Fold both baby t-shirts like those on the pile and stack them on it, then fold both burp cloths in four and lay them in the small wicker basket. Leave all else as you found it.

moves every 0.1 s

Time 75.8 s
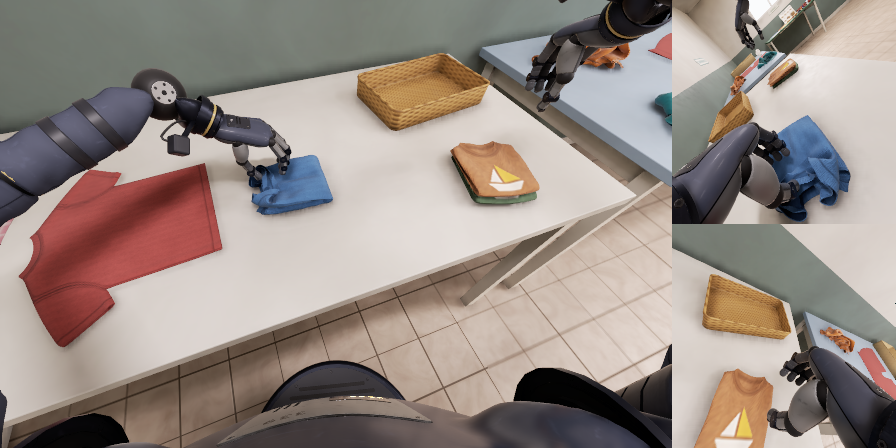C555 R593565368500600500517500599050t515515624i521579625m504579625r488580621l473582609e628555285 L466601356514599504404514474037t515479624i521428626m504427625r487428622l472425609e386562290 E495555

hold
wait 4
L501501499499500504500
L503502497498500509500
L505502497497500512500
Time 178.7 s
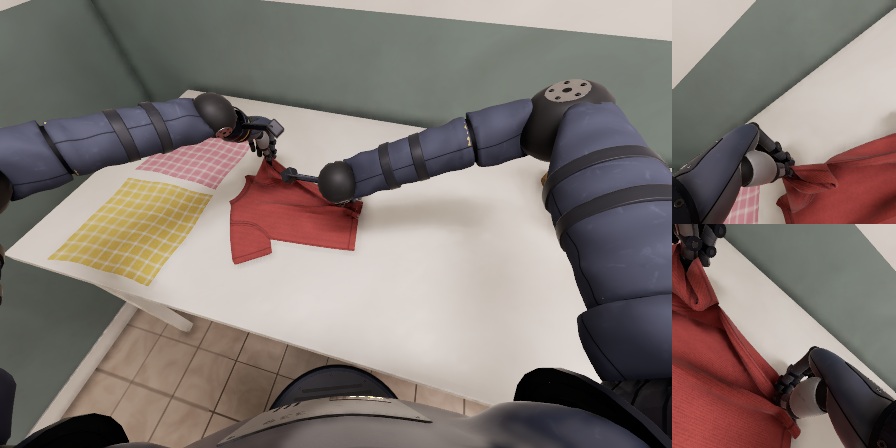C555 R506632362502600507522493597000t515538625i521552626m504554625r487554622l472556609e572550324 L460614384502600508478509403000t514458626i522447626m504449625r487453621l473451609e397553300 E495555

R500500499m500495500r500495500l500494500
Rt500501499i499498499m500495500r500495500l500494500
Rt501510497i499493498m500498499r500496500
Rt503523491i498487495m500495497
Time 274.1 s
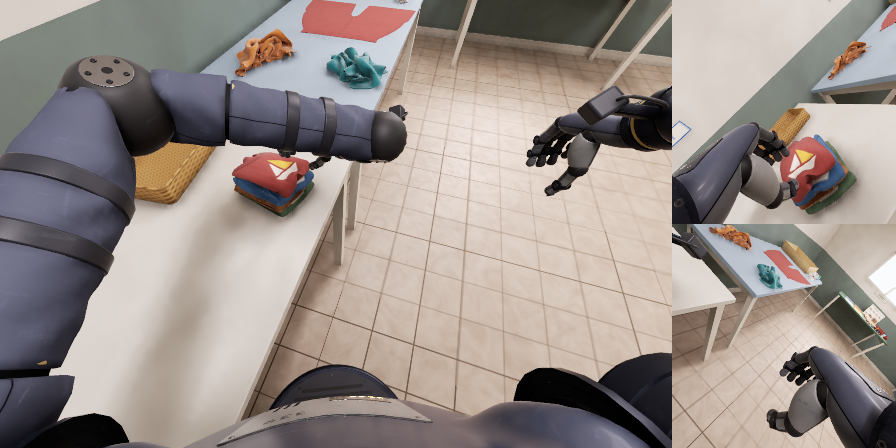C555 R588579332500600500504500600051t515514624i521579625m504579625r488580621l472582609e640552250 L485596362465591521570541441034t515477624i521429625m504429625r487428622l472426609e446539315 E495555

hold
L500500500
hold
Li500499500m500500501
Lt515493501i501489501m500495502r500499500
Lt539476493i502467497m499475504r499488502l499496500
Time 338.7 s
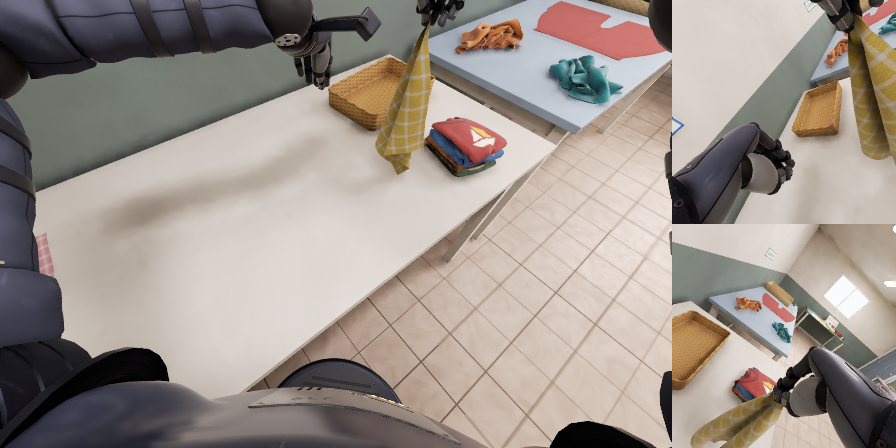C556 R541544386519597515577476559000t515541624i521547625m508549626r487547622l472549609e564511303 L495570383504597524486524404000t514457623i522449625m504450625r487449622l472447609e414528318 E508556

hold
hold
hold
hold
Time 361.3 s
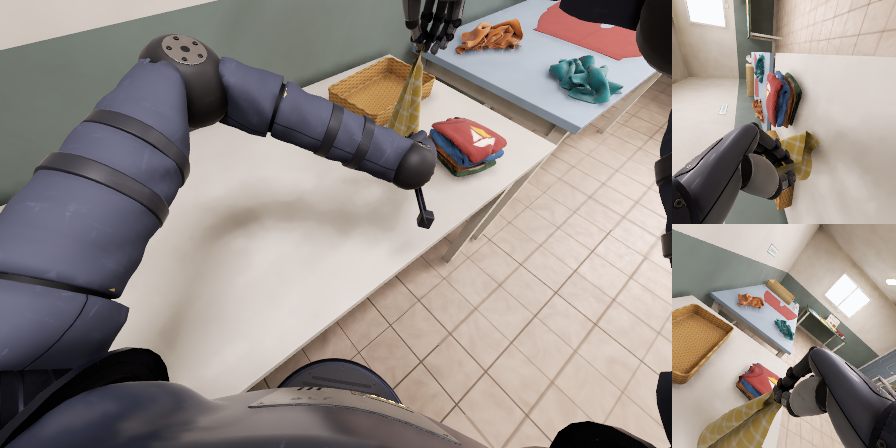C556 R541555386519597515577476559000t515541624i521547625m508549626r487547622l472549609e567515304 L539610367468571563411500454002t515465624i521448625m504449625r487446622l472446609e459541327 E508556

Lt500495500i500504500m500505500r500505500l501506500
Lt500495500i500505499r500505500
Lt500494500r500505500
Lt500493500
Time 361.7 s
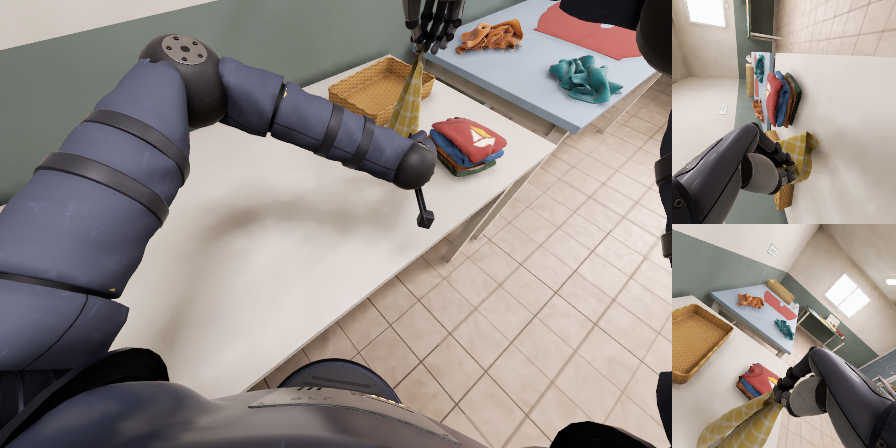C556 R541555386519597515577476559000t515541624i521547625m508549626r487547622l472549609e567515304 L539610367468571563411500454000t515463626i522450626m503453626r487452622l473451609e459541327 E508556

Lt500491497i499505498m501502499
Lt502478491i498513495m501506497
Lt504467484i497520491m501509495
Lt505464481i497521490m501510494
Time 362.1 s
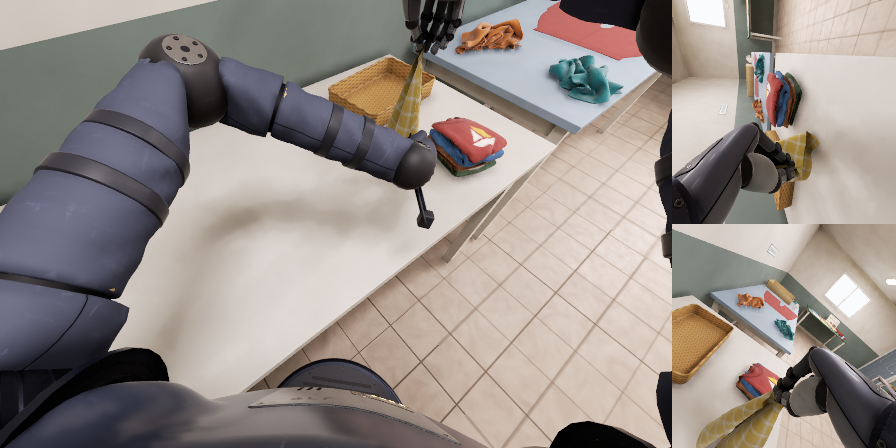C556 R541555386519597515577476559000t515541624i521547625m508549626r487547622l472549609e567515304 L539610367468571563411500454000t514460624i522451625m503453625r487453622l473451609e459541327 E508556

Lt505465482
hold
Lt506467483
hold
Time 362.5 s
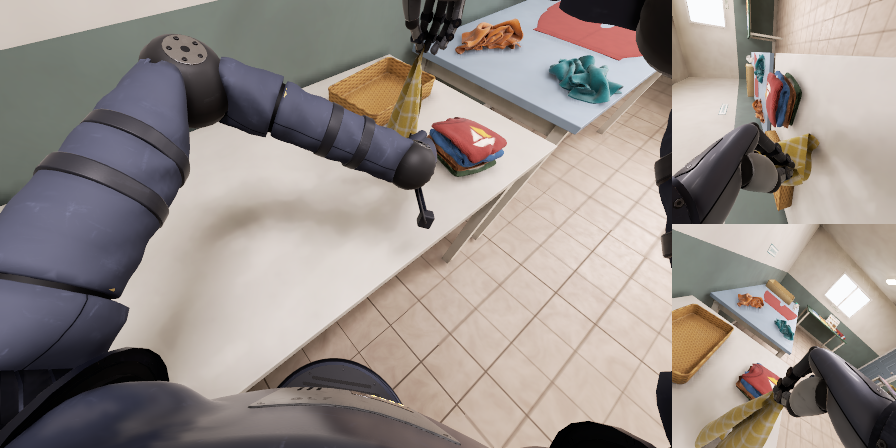C556 R541555386519597515577476559000t515541624i521547625m508549626r487547622l472549609e567515304 L539610367468571563411500454000t513458624i521451625m505452626r487453622l473451609e459541327 E508556

hold
hold
hold
hold
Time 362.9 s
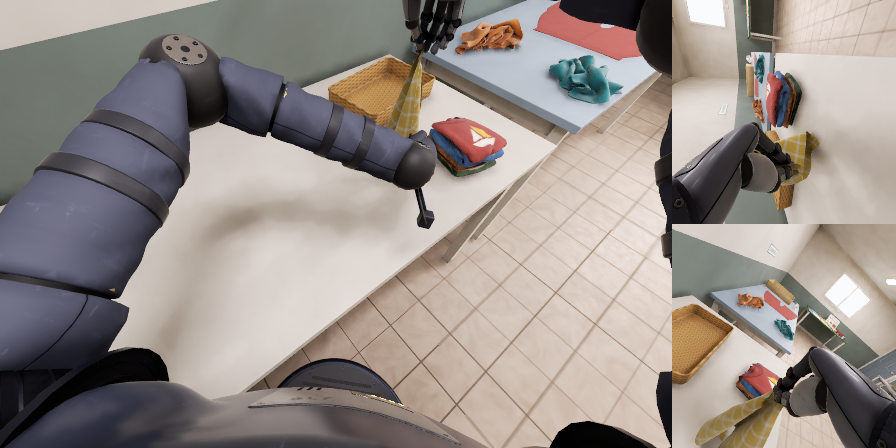C556 R541555386519597515577476559000t515541624i521547625m508549626r487547622l472549609e567515304 L539610367468571563411500454000t513458624i521451625m505451626r487453622l473451609e459541327 E508556

hold
hold
hold
hold
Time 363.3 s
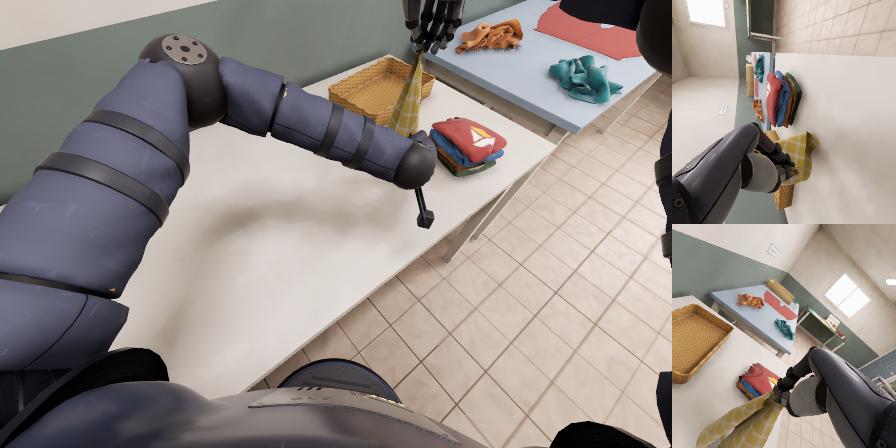C556 R541555386519597515577476559000t515541624i521547625m508549626r487547622l472549609e567515304 L539610367468571563411500454000t513458624i521451625m505451626r487453622l473451609e459541327 E508556

hold
hold
hold
hold
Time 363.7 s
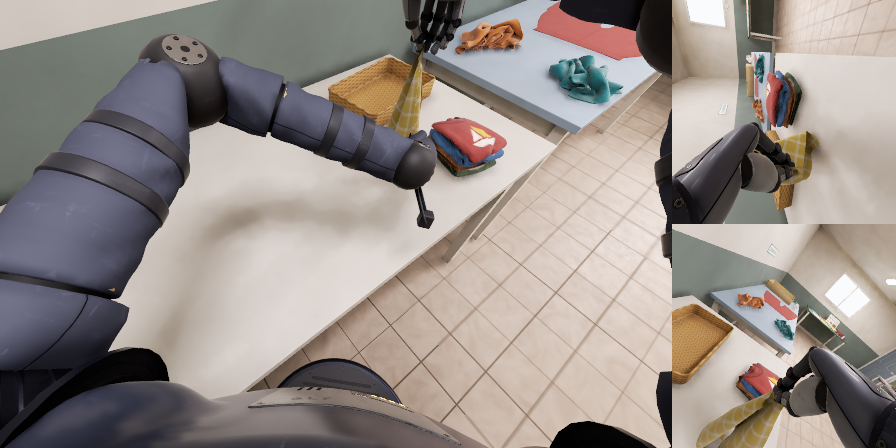C556 R541555386519597515577476559000t515541624i521547625m508549626r487547622l472549609e567515304 L539610367468571563411500454000t513458624i521451625m505451626r487453622l473451609e459541327 E508556

hold
hold
hold
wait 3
R500500500 L499499498499501500500
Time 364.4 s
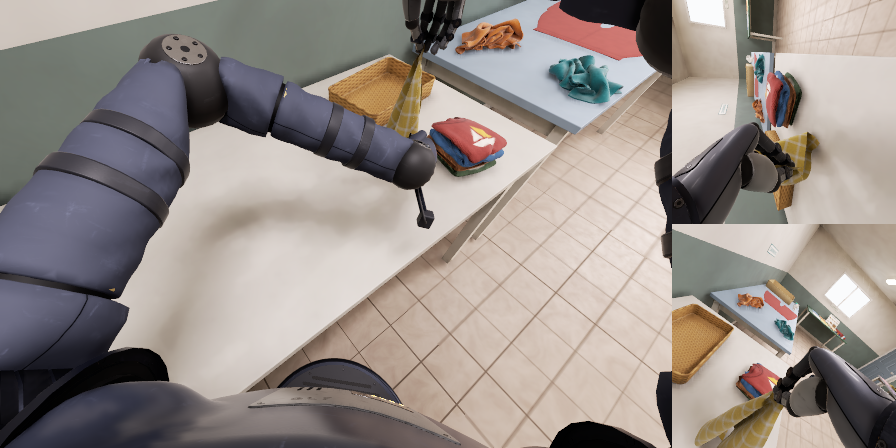C556 R541555386519597515577476559000t515541624i521547625m508549626r487547622l472549609e567515304 L539610367468571563411500454000t513458624i521451625m505451626r487453622l473451609e459541327 E508556

R500501501500498500500 L498498495498502500500
R499501501500497500500 L498496493498502499500
R499501500500497500500 L498496492498502499500e494493500
R500501501500497500500 L497496491497502499500
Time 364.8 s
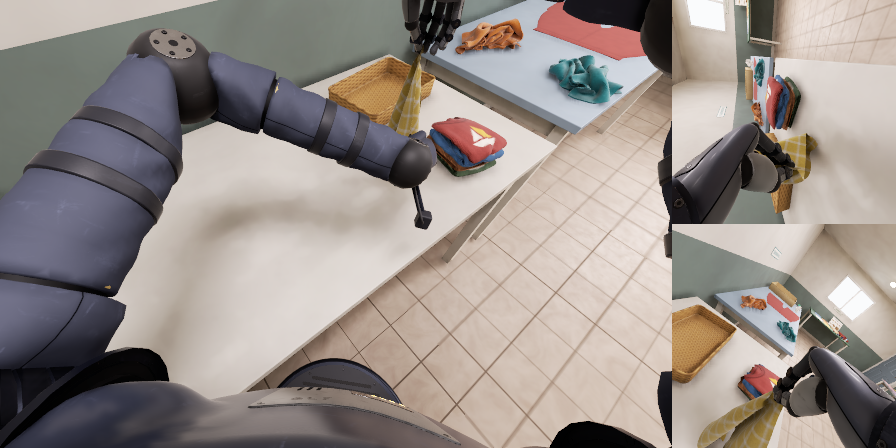C556 R541555387519597515575476561000t515541624i521547625m508549626r487547622l472549609e568515304 L538609364470573562410500457000t513458624i521452625m505451626r487453622l473451609e457540327 E508556

R500502501500496501500 L497495491497503498500
R499503501499495501500 L497494490497503498500
R499502502499495500500 L497493489496503499500
R499502502500495501500 L496492488495504498500
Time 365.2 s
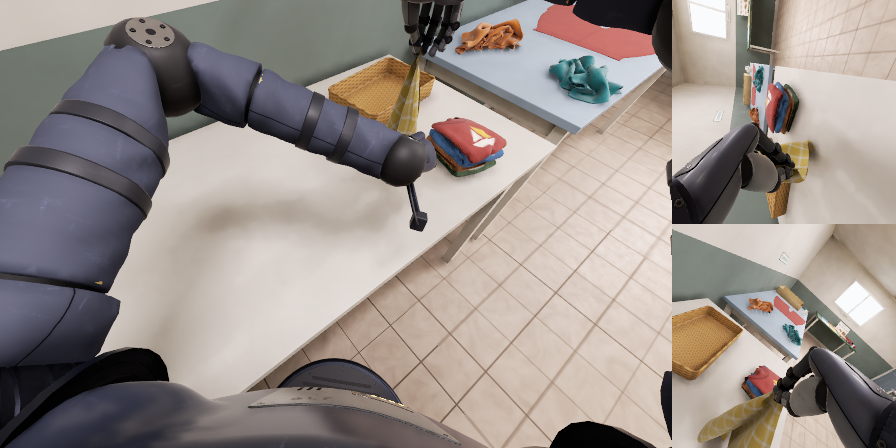C556 R540556388517597515571477567000t515541624i521547625m508549626r487547622l472549609e570515304 L537606360475577559408500461000t513458624i521452625m505451627r487453622l473451609e452537327 E508556

R499503502500494501500 L496491488495504498500
R499503502499493500500 L496490488495504498500
R499503502499493501500 L497490487495505498500
R500503502499493501500 L496488487494505498500e488487497
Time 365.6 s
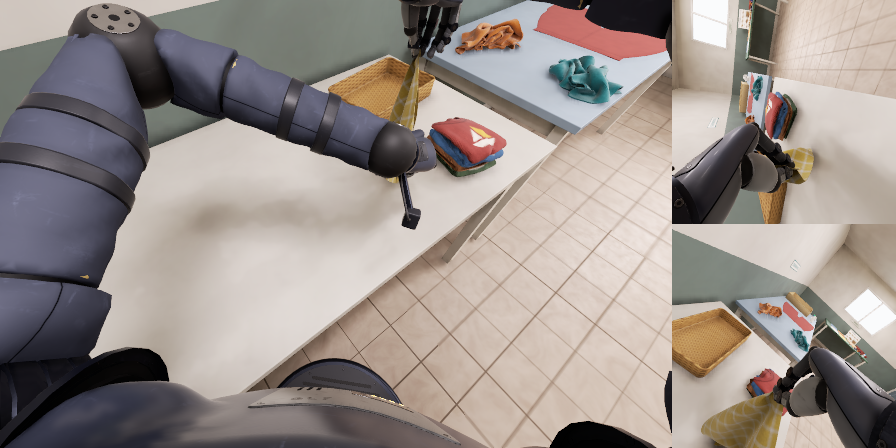C556 R540558389514598516564479574000t515541624i521547625m508549626r487547622l472549609e574516304 L536602354482582555405500468000t513458624i521452625m505451627r487453622l473451609e446535327 E508556

R499503503500493501500 L496487488494505499500e487487497
R499503503500493501500 L496486489494504499500e486490497
R499504502499492500500 L496485489494505498500e485491497
R499504502499492500500 L496485489494505498500e486490496
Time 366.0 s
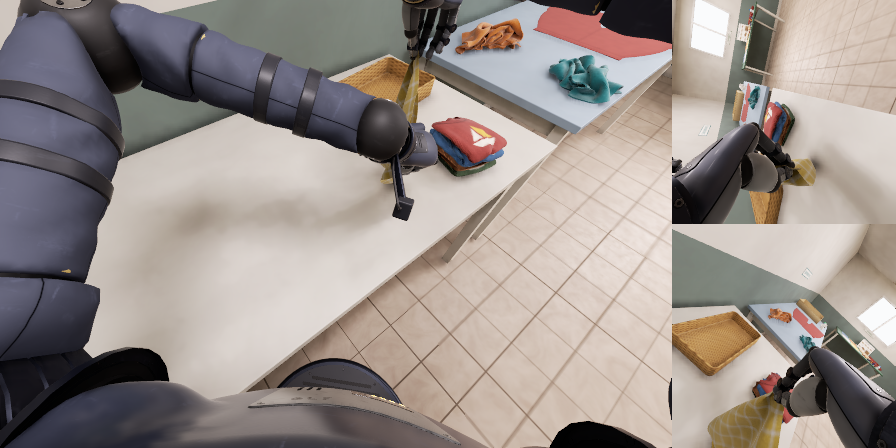C556 R539559390512598517555480581000t515541624i521547625m508549626r487547622l472549609e577517303 L534596349488587548403500475000t513458624i521452625m505450627r487453622l473451609e440530326 E508556

R499503503499492501500 L496485489493505499500
R499503503499492501500 L496484490493505499500
R499503503500492501500 L496483491494505499500
R499504503500492501500 L496484492493506499500
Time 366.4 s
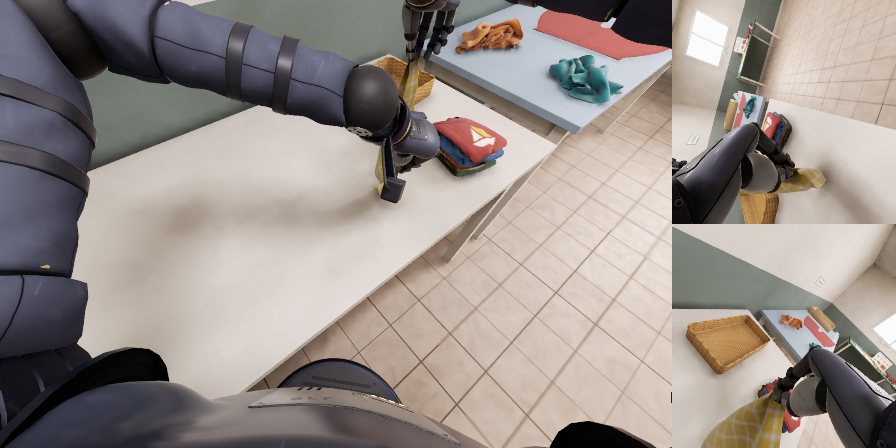C556 R539560391509598517545481587000t515541624i521547625m508549626r487547622l472549609e580518303 L532589344492591541402500482000t513458624i521452625m505450627r487453622l473451609e434525324 E508556

R499504503499493501500 L497483493493506499500
R499504503499493500500 L497482494494505499500
R499504502499493500500 L497483495494504499500
R499503502499493501500 L498483496494504499500
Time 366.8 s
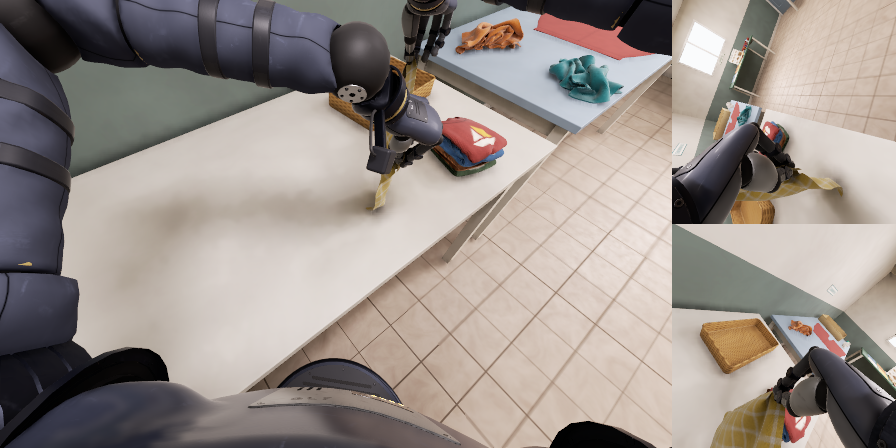C556 R538562393506599516535483592000t515541624i521547625m508549626r487547622l472549609e583520303 L531582341497595532400500490000t513458624i521452625m505450627r487453622l473451609e430523322 E508556

R500503503499493501500 L498484498494505500500e495496498
R500503503500493500500 L498484498494505500500
R499503502500494500500 L498485499495504500500
R499503502499494500500 L498486499495504500500
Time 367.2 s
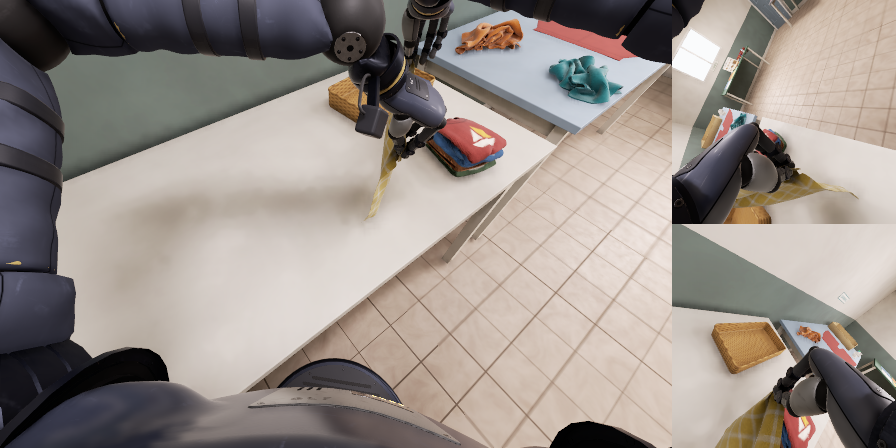C556 R538564394504599515526484595000t515541624i521547625m508549626r487547622l472549609e585521303 L531575340499597524400500497000t513458624i521452625m505450627r487453622l473451609e428522321 E508556

R499502502499495500500 L498487500495503500500
R499502502499495500500 L499488501496503500500
R500502502500495500500 L499489501497503500500
R500501501500496500500 L499490501497503500500
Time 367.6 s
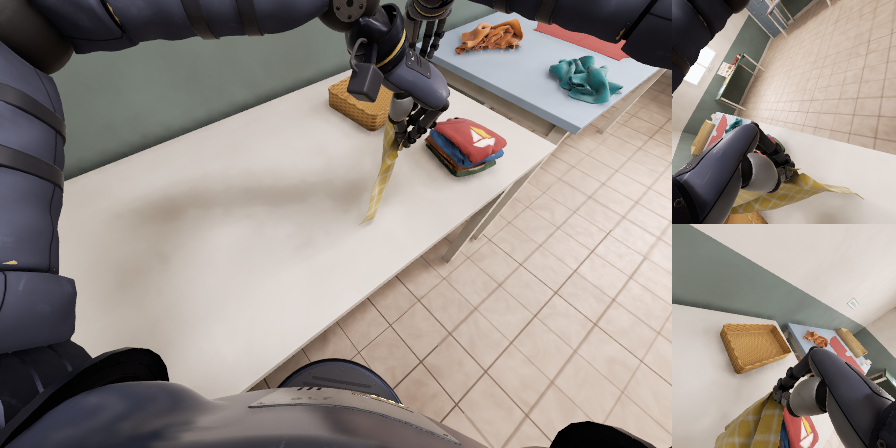C556 R537565395503599515518485597000t515541624i521547625m508549626r487547622l472549609e586523303 L530570340500598518400500502000t513458624i521453625m505450627r487453622l473451610e427523322 E508556

R500501501500497500500 L500491500497502500500
R499501501500497500500 L499493500497502500500
R499502501 L499494501
R500501501500499501500
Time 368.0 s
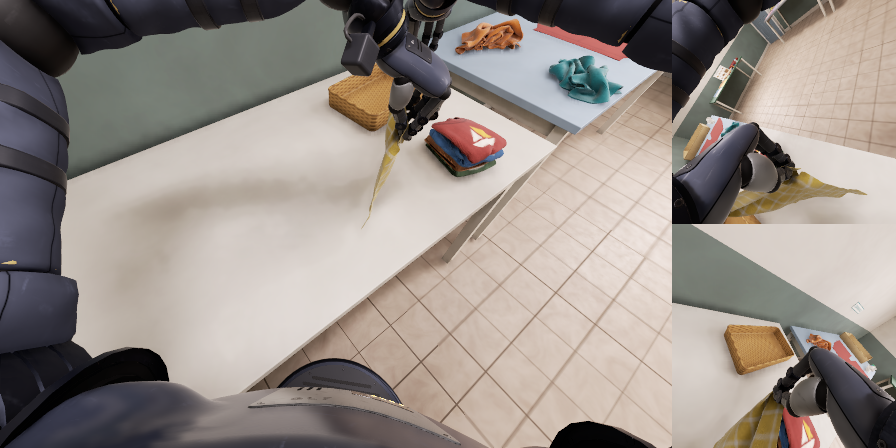C556 R537566395502599514514485598000t515541624i521547625m508549627r487547622l472549609e587523303 L530566340501599514400500505000t512458624i521453625m505450627r487453622l473451610e428524322 E508556

hold
L500499499
hold
hold
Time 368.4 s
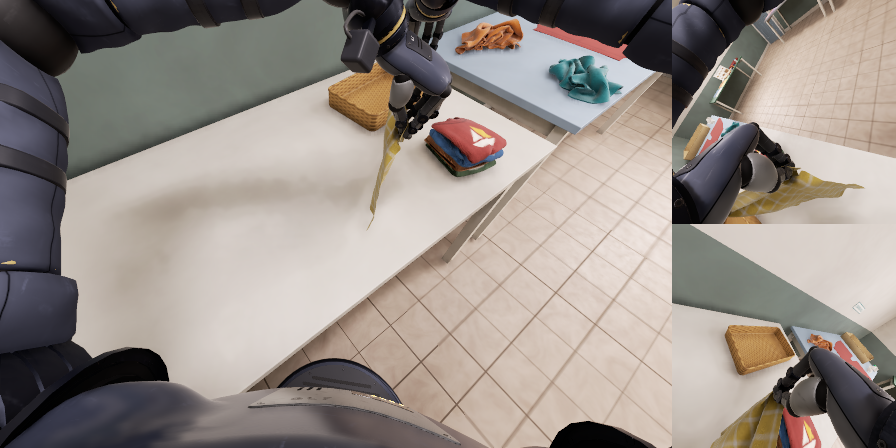C556 R537566395501599514514486598000t515541624i521547625m508549627r487547622l472549609e587524303 L530566340501599514400500505000t512458624i521453625m505450627r487453622l473451610e428524322 E508556

hold
hold
hold
hold
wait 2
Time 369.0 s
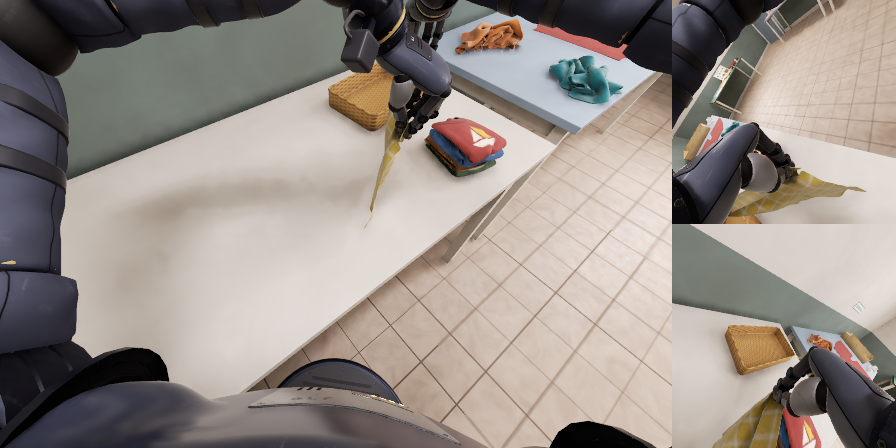C556 R537566395502599514514486598000t515541624i521547625m508549627r487547622l472549609e587524303 L530566340501599514400500505000t512458624i521453625m505450627r487453622l473451610e428524322 E508556

hold
hold
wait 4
L501500500
R501503500499499500500 L502504500498501500500
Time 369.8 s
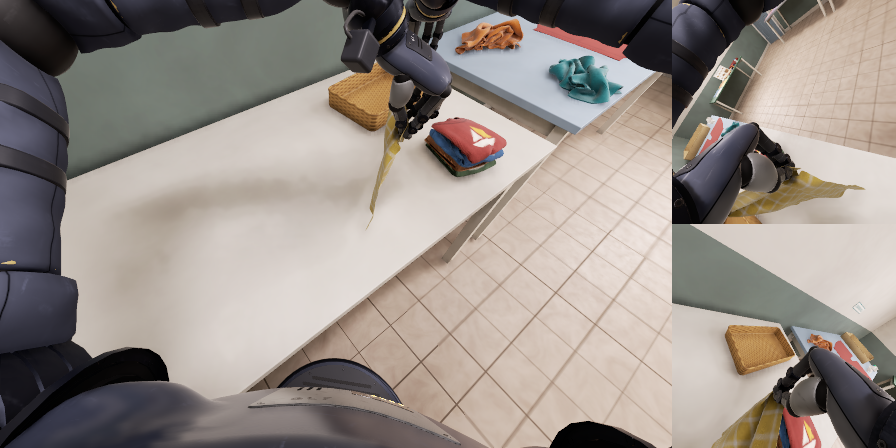C556 R537566395502599514514486598000t515541624i521547625m508549627r487547622l472549609e587524303 L530566340501599514400500505000t512458624i521453625m505450627r487453622l473451610e428524322 E508556

R503506500 L503508500497501500500
R504508501499500500500 L503511501496500500500e504504502
R504508501499499500500 L503512501496500501500
R503508501499499500500 L503513500496501501500
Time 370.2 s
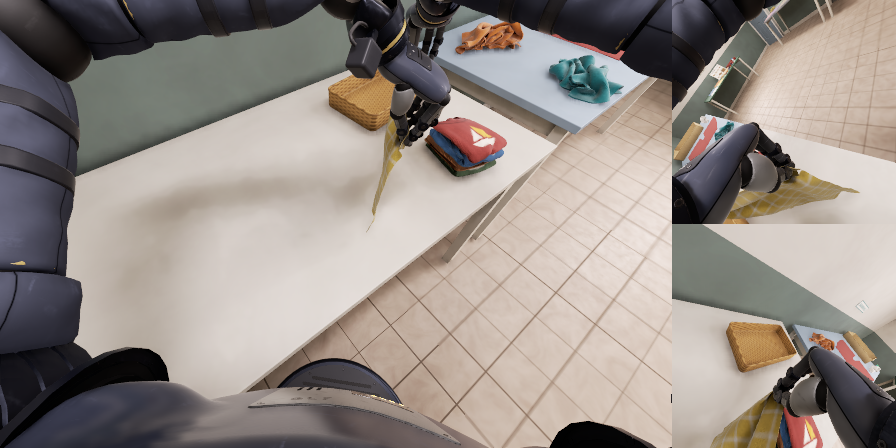C556 R539569395501599513513487598000t515541624i521547625m508549627r487547622l472549609e588525303 L531570340500600509400500506000t512458624i521453625m505450627r487453622l473451610e430526323 E508556

R502509500499499500500 L502514500495501500500
R501511500499499500500 L501514501495501500500
R501511501499499500500 L500514501496500500500
R500510501499498500500 L499513501496500500500
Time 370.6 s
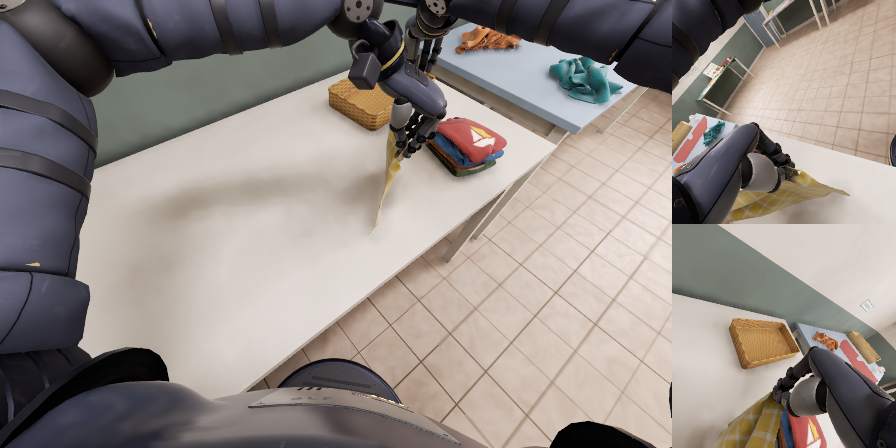C556 R539573395501599511511489599000t515541624i521547625m508549627r487547622l472549609e588527304 L532577340500600501400500507000t512458624i521453625m505450627r487453622l473451610e431531325 E508556

R497510500 L497512501497500500500
R492510501500499500500 L492510501497500500500
R487509502500498500500 L487509502497500500500
R482509502500498500500 L482509503497500500500
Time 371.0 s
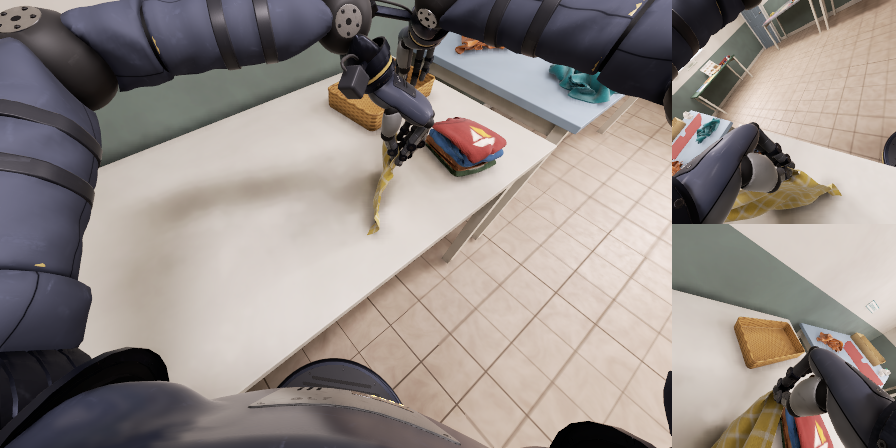C556 R536578396501599510509490599000t515541624i521547625m508549627r487547622l472549609e586530305 L528582341500600497400500507000t512458624i521453625m505450627r487453622l473451610e428536325 E508556

R478509503500498500500 L479509503e484506497
R477509503 L477509503498500500500e480505495
R477510503501498500500 L476510503e481506495
R478512503 L478512503498500501500
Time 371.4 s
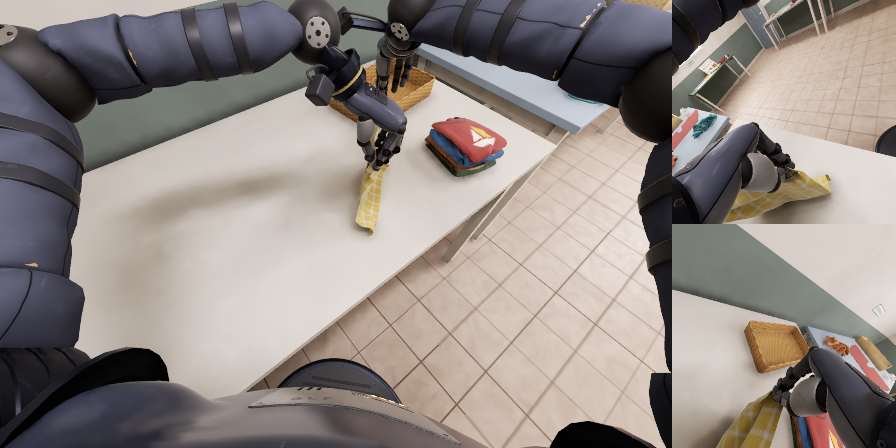C556 R526582397501599511506489599000t515541624i521547625m508549627r487547622l472549609e579532308 L519586342500600494400500507000t512458624i521453625m505450627r487453622l473451610e420539323 E508556

R480513503500498500500 L480513503
R481514502 L481514503
R481515502500498500500 L481515503499500500500
R480515503 L481516503
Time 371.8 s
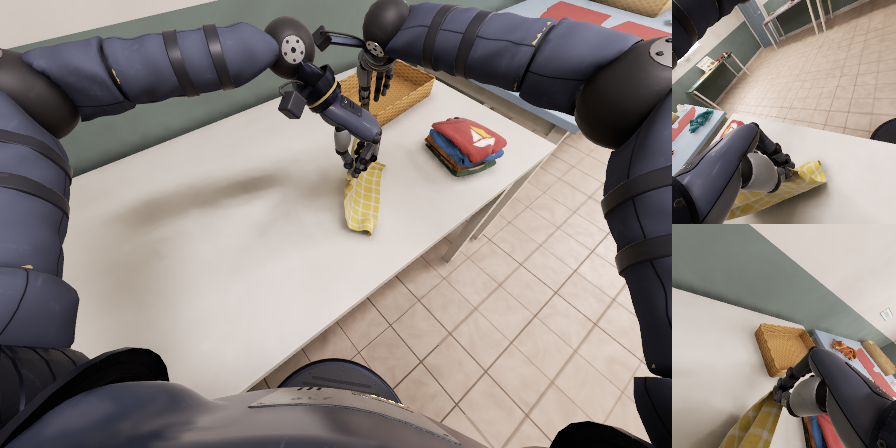C556 R517589399501599510503490599000t515541624i521547625m508549627r487547622l472549609e572536310 L510592344499600492400500507000t512458624i521453625m505450627r487453622l473451610e413543321 E508556

R481516503501498500500 L481516502
R482516502 L482516502
R483516502500499500500 L483516502e488506494
R483515502500498500500 L484515502e489504494
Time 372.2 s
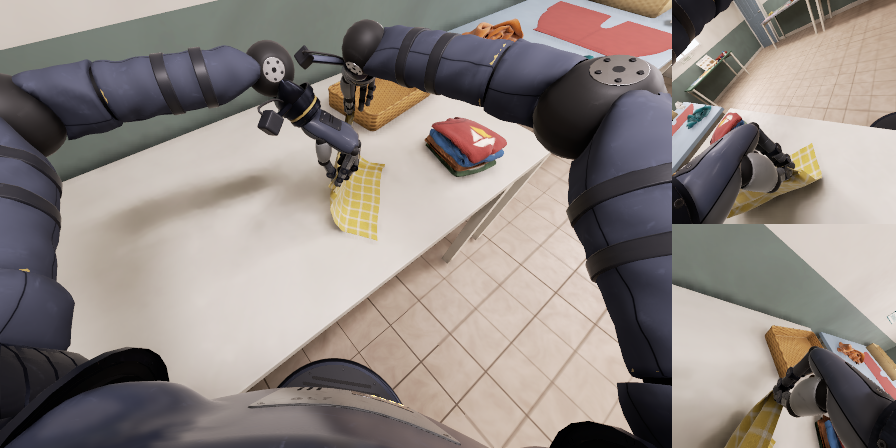C556 R509596400500599511501489599000t515541624i521547625m508549627r487547622l472549609e565540312 L502600345499600492400500507000t512458624i521453625m505450627r487453622l473451610e407547318 E508556

R484514502e487518502 L484513502
R486513502500499500500e489520501 L485513502499500500500
R486513502e487519501 L486512502
R487512502501499500500 L487512502
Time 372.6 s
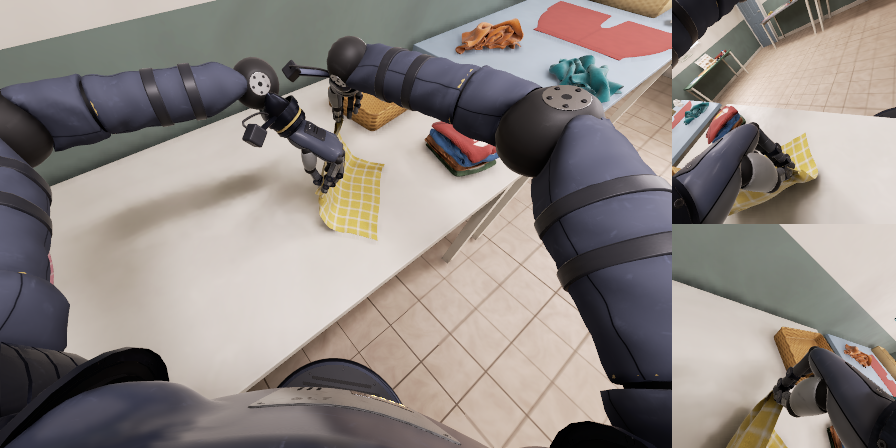C556 R502602401500599510499490599000t515541624i521547625m508549627r487547622l472549609e558549313 L495606346500600491400500507000t512458624i521453625m505450627r487453622l473451610e403550316 E508556

R488511502e488516500 L488511502e496502499
R489510501500499500500 L489511501
R490509501 L490508501e494510495
R491507501500499500500 L491507501
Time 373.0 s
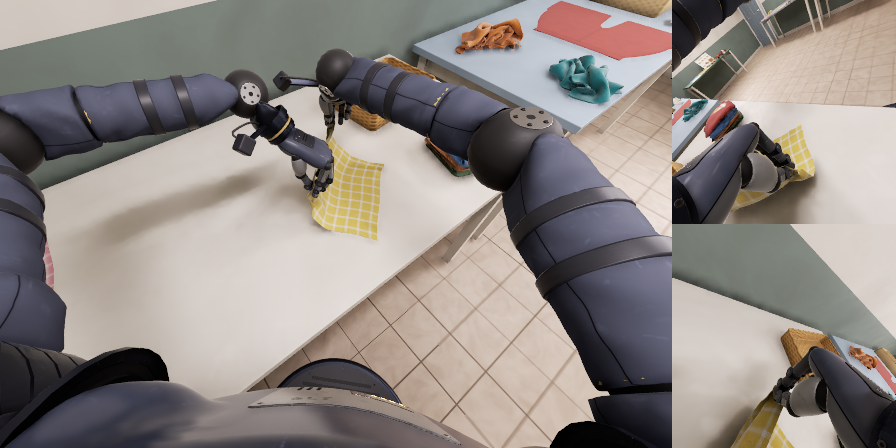C556 R497607401500599510498490599000t515541624i521547625m508549627r487547622l472549609e553554312 L490610346500600491400500507000t512458624i521453625m505450627r487453622l473451610e400552314 E508556

R493507501 L491507501
R494506501 L493506501
R495505501 L496505500
R497503500 L498503500
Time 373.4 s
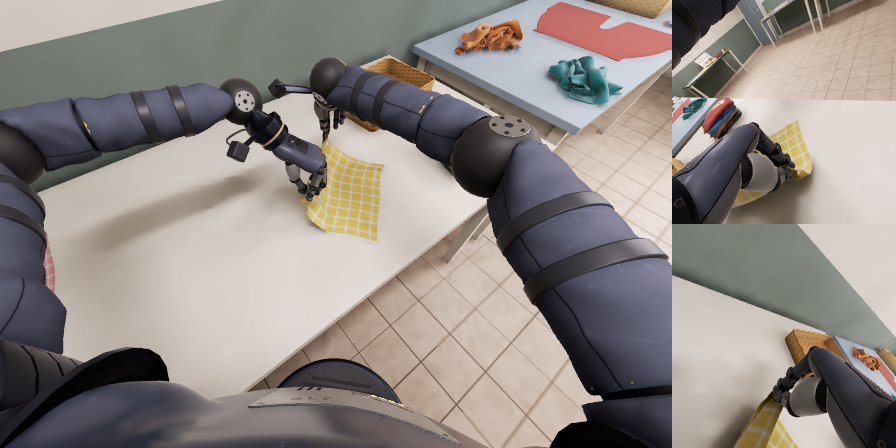C556 R494610402500599510497490599000t515541624i521547625m508549627r487547622l472549609e549556312 L487613347500600491400500507000t512458624i521453625m505450627r487453622l473451610e398554313 E508556

hold
hold
R500500500500499500500
hold
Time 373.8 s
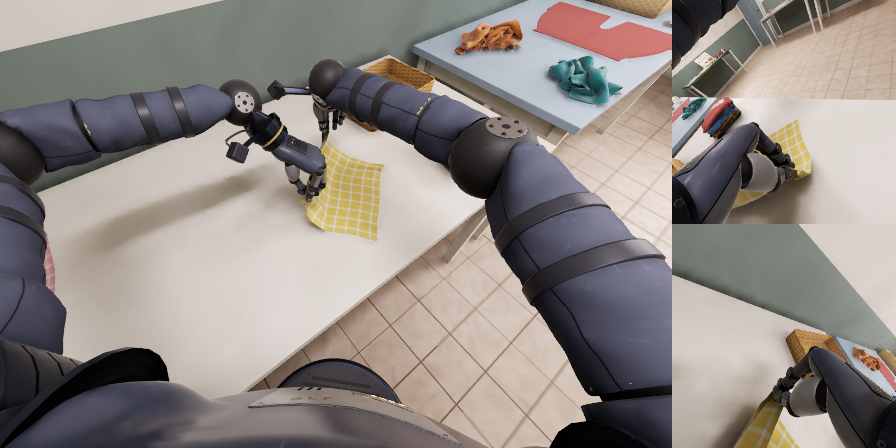C556 R494610402500599510497490599000t515541624i521547625m508549627r487547622l472549609e548556312 L487614347499600491400500507000t512458624i521453625m505450627r487453622l473451610e398554313 E508556

R500500500
hold
R503501499 L502500499
R505503499499501500500 L505500498501501501500
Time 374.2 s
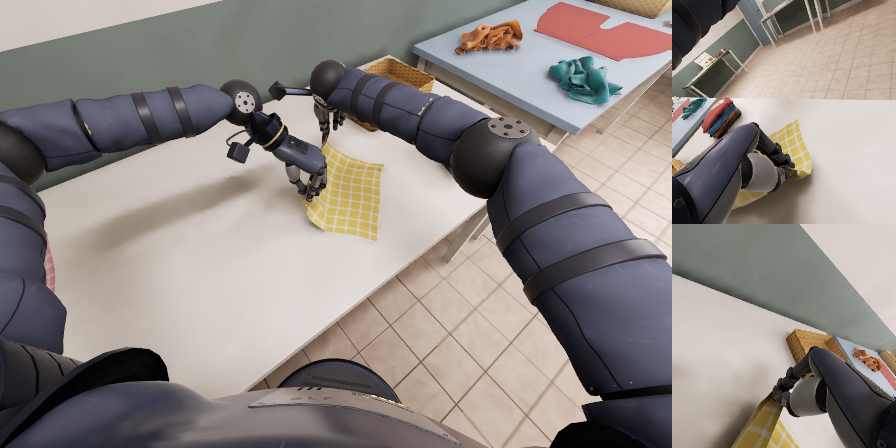C556 R495611402500599510497490599000t515541624i521547625m508549627r487547622l472549609e549556312 L487614347499600491400500507000t512458624i521453625m505450627r487453622l473451610e398554313 E508556

R507506499 L508500498
R508507498499501500500 L509501498
R510507498499502500500 L510502497501501501500
R512507497498502500500 L511502496501501502500
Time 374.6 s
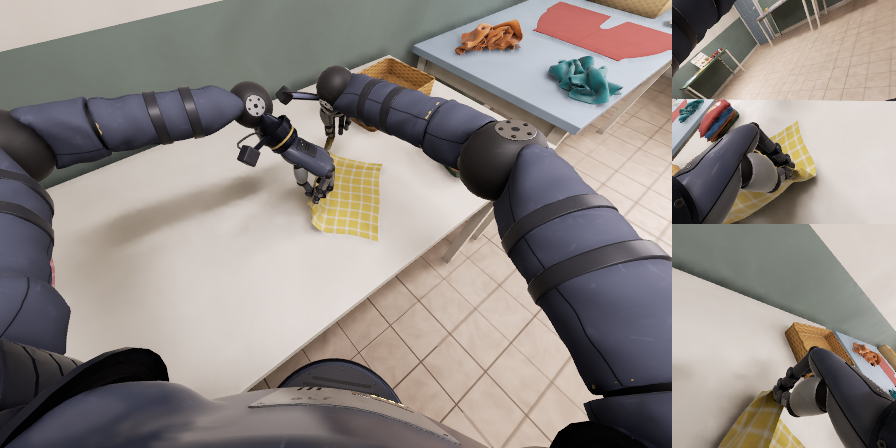C556 R499614401500600508499492600000t515541624i521547625m508549627r487547622l472549609e552557312 L491614346497600493400498508000t512458624i521453625m505450627r487453622l473451610e401554314 E508556

R513507497 L513502496501501502500
R515507497499501501500 L515503496501501503500
R517506496498502501500 L517503496502500504500e516492510
R519506495498502502500 L518504495502500505500
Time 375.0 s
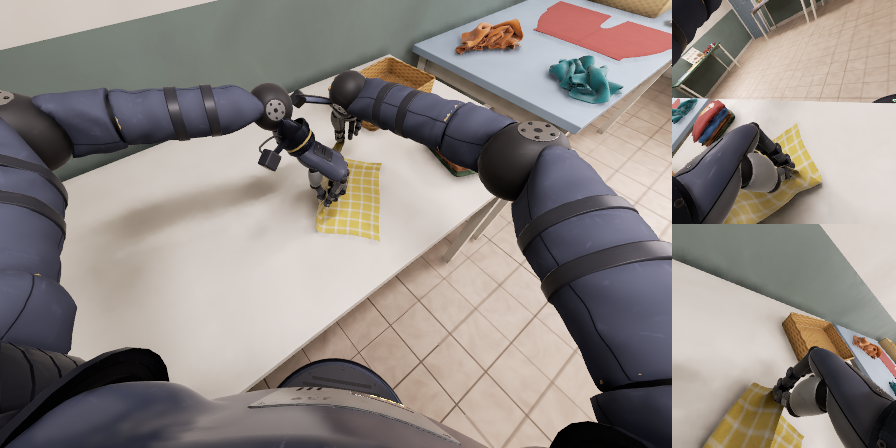C556 R505616399499600506502494600000t515541624i521547625m508549627r487547622l472549609e559557312 L498615344492600495401493509000t512458624i521453625m505450627r487453622l473451610e407551318 E508556

R519505495499502502500 L520505494502501505500
R519505496499502502500 L520506495502501505500
R519506495499502503500 L519508495502501506500
R518507496499502503500 L519508495502501506500
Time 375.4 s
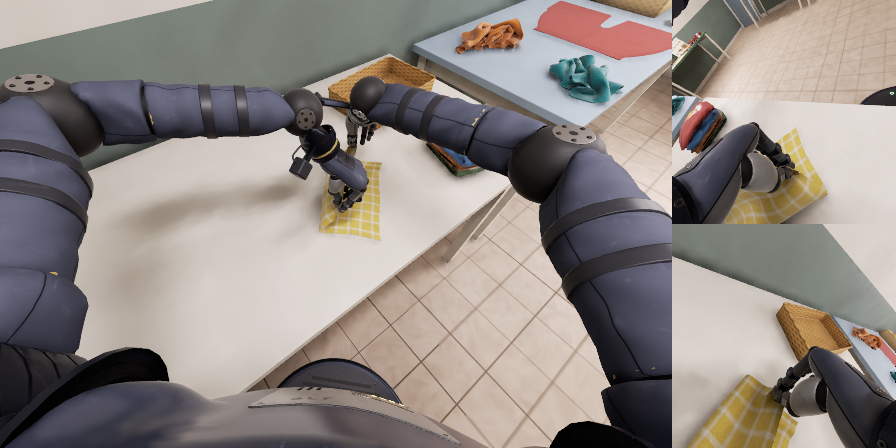C556 R514618397495600505505495600000t515541624i521547625m508549627r487547622l472549609e569558312 L506618342483599498402483510000t512458624i521453625m505450627r487453622l473451610e416550323 E508556

R517508496498502502500 L518508495502501505500
R516509496498501502500 L516509496502501504500
R514509497499501502500 L514510497502501503500
R513509497499502502500 L514510496502501503500e519498505
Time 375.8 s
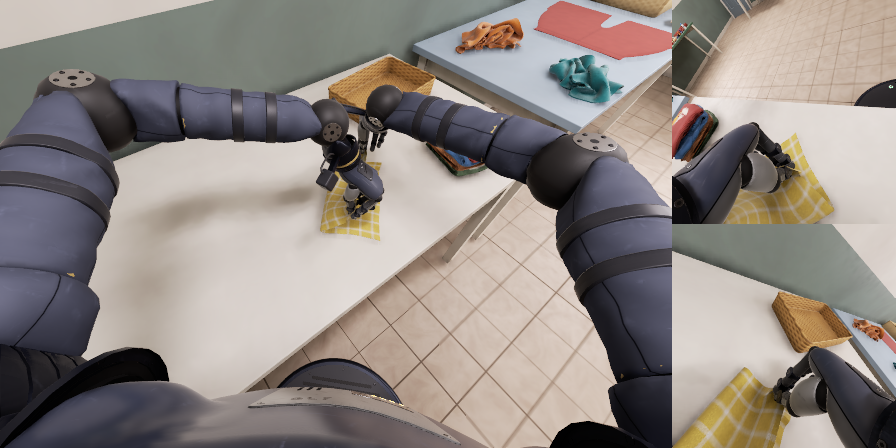C556 R520622396492600503508498600000t515541624i521547625m508549627r487547622l472549609e575560310 L513622340477597501403477511000t512458624i521453625m505450627r487453622l473451610e426550326 E508556

R512510497 L513510496501500503500
R511510498499501501500 L511510497501500503500
R509509498499501501500 L509509498501501503500
R508507499499501501500 L507508498502501503500
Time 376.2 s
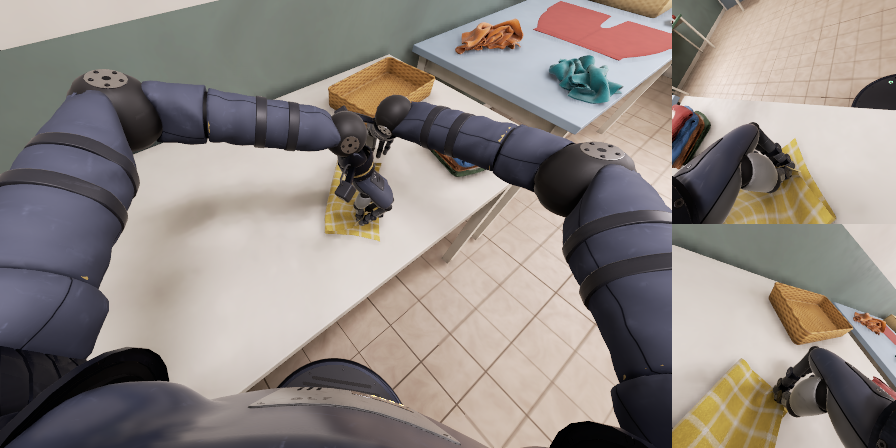C556 R525627395491600502509499600000t515541624i521547625m508549627r487547622l472549609e579562309 L517627339473596502405472512000t512458624i521453625m505450627r487453622l473451610e433551327 E508556

R507506499499501501500 L506507498
R505505498500501501500 L506505498501500501500
R502503499 L503503499
hold
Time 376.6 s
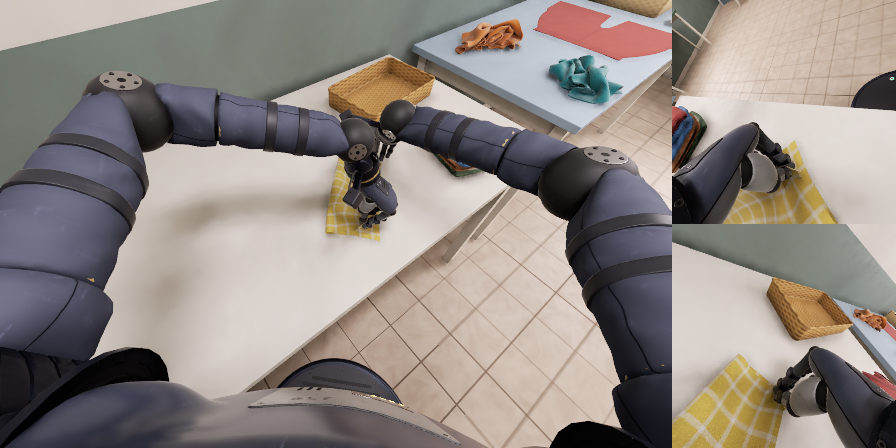C556 R527629394490599501510500599000t515541624i521547625m508549627r487547622l472549609e580564308 L519629339471596504405471511000t512458624i521452625m505450627r487453622l473451610e436551328 E508556

hold
hold
hold
R502501500 L502501499
R503503500 L503503499501501501500
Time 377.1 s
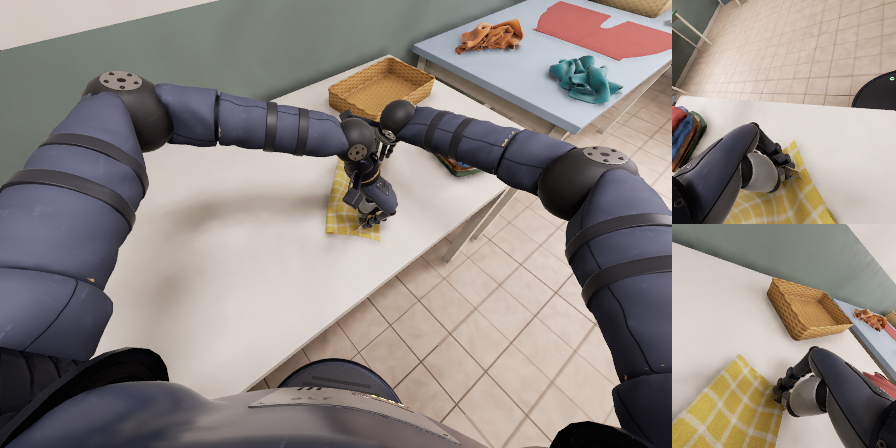C556 R527629394490599501510500599000t515541624i521547625m508549627r487547622l472549609e580564308 L519629339471596504405471511000t512458624i521452625m505450627r487453622l473451610e437552328 E508556

R504505499 L504505499501501502500
R504506499500500499500 L505506499502500502500
R505506500 L506506499502500502500
R504506500 L506505498502501502500
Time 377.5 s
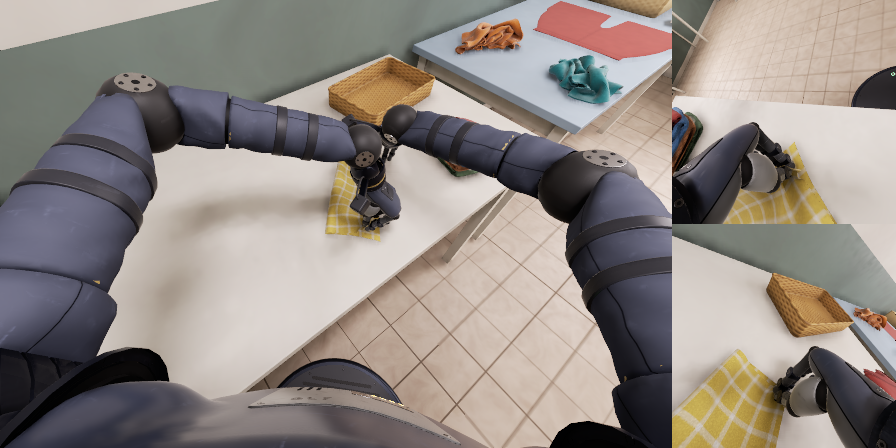C556 R528632394491600501510500599000t515541624i521547625m508549627r487547622l472549609e581565308 L521632339468595506406468511000t512457624i521452625m505450627r487453622l473451610e441552328 E508556

R504505500 L504505498
R503504500500500499500 L503504499501500501500
R502502500 L502502499501500501500
hold
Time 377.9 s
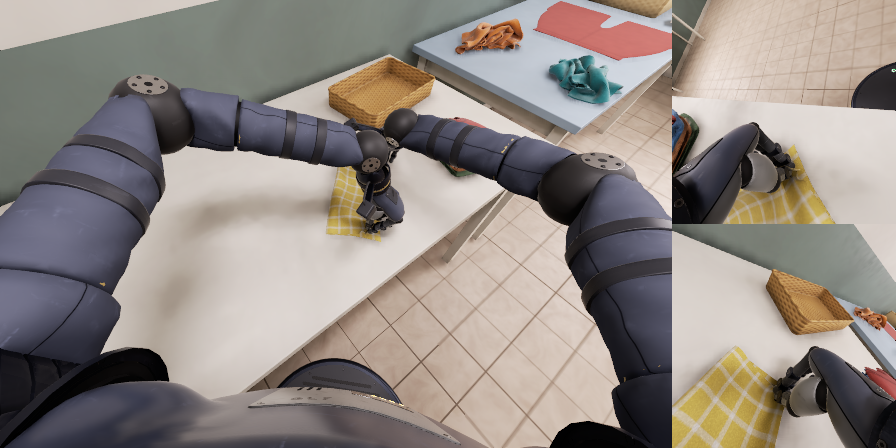C556 R530633394492600501510500599000t515541624i521547625m508549627r487547622l472549609e581566308 L523633338467594508407466511000t512457624i521452625m505449627r487453622l473451610e443553328 E508556

L500499500
hold
Rt504532483m497488493 Lt507470484
Rt503522490i499493497m497494495r500505500l499505501 Lt506479490i499510495m499507495r500496500l499496500
R500499500t501503497i500507501m498506498r500513501l499512501 Lt504498498i500493501m498494498r499486501l498487501
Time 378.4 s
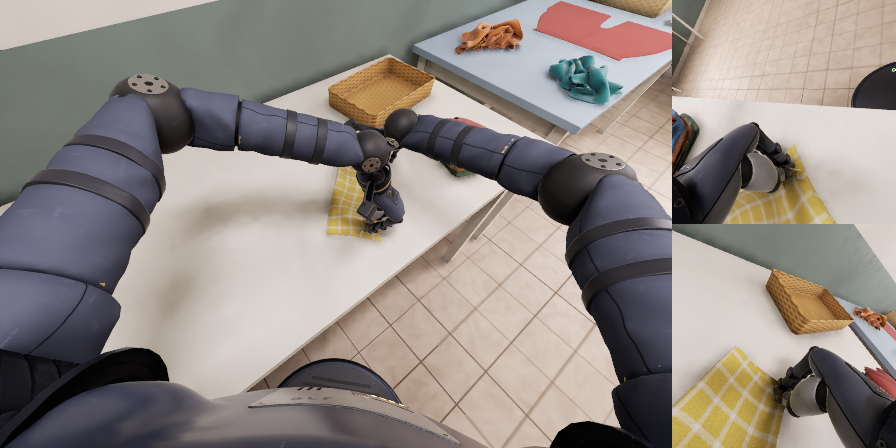C556 R530633394492600501510500599000t514542624i522547625m505550627r487548622l472550609e581566308 L523633338467594508407466511000t512457624i522452625m505449627r487452622l473450609e443553328 E508556

Rt501488500i501516501m499513499r500516500l499515501 Lt503513501i500484501m499488500r500485500l499486500
Rt501484501i500511499m499512499r500511500l501514500 Lt503516502i499483501m500490498r501490499l500486500
Rt500485502i499512500m499511500r500508500l501508499 Lt502516502i498486499m500490499r501493499l501493499
Rt500494501m500505500r500504500l501504499 Lt500506501i499495500m500495499r500495500l501496499
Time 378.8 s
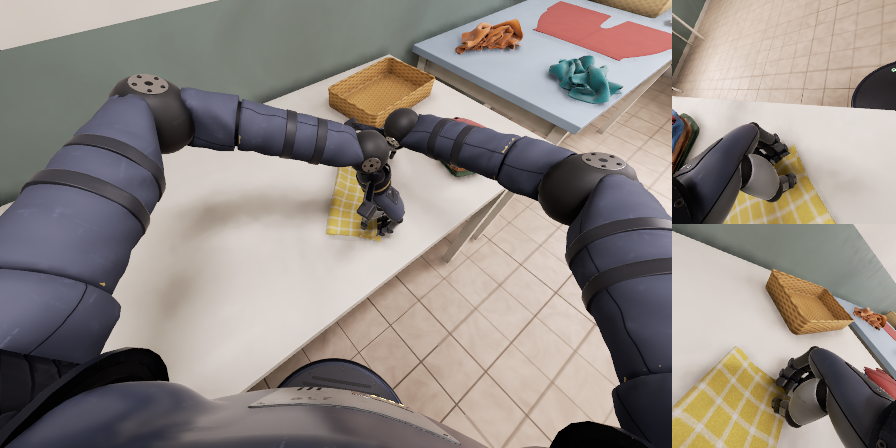C556 R530633394492600501510500599019t515529624i522561625m504564625r487564622l472566610e581565308 L523633338467594508407466511021t515471625i521435626m504437625r488438621l472433610e443552328 E508556

Rt500499500 Lt500501500m500498500
Ri500501500 Li500502500l500499500
hold
L500499500
hold
R500499500 L501499500
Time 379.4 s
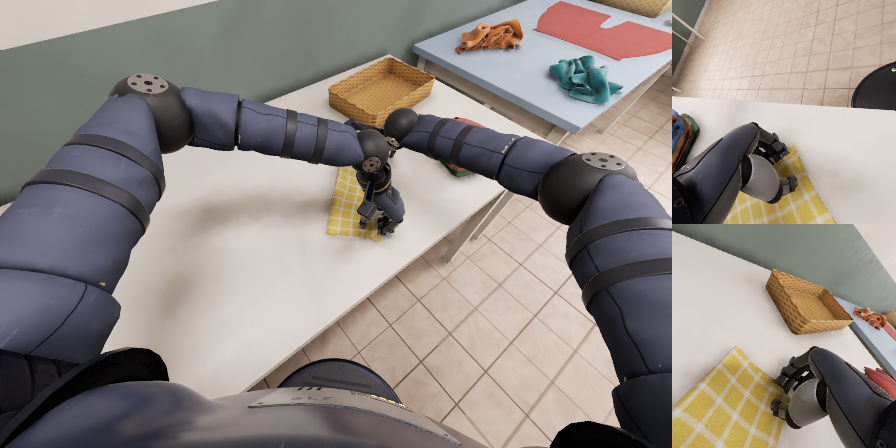C556 R530633394492600501510500599023t515528624i521565625m504566625r487566622l472568609e581565308 L523633338467594508407466511023t515472625i521435625m504435625r487434621l472432609e443552328 E508556

hold
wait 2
L500499499
hold
hold
